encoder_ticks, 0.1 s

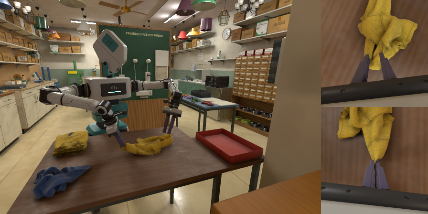R joints 96 40 -105 86 -65 67 -17, 505 -131 872, -6 37 -93, 83 -49 -26, 4. L joints 98 40 -106 77 116 -67 -51, 559 171 887, 3 -37 -93, -99 -13 2, 30. Torso joints 319. Base. Camera 1298 -511 1306, -74 63 -24, 64 76 0
3139,2499,857,3030,1305,2812,1852,4,3161,2502,844,2928,3369,1286,1467,30,319,0,0,2048

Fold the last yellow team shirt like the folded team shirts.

3138,2501,856,3033,1304,2810,1853,5,3183,2507,837,2953,3355,1285,1526,32,319,0,0,2048
